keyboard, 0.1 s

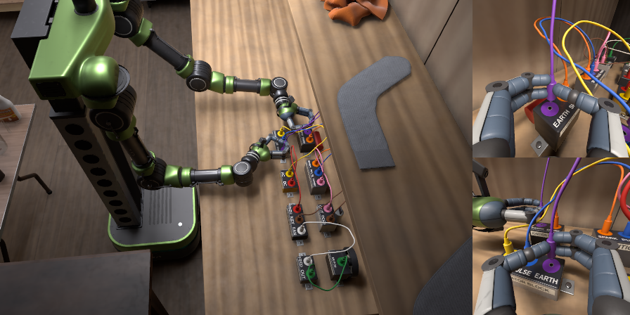R 200 1204 901, 92 2 40, 40 -9 -91, 4, tips 0 -10 125, 12 11 131, -12 11 131. L 297 1178 966, 74 2 -67, -67 6 -74, 3, tips 0 10 126, 12 -9 130, -12 -11 131. Base. Camera 1284, 0 82 57, 100 0 0

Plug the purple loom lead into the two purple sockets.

R> x4 L> d1 f3 w1 x3
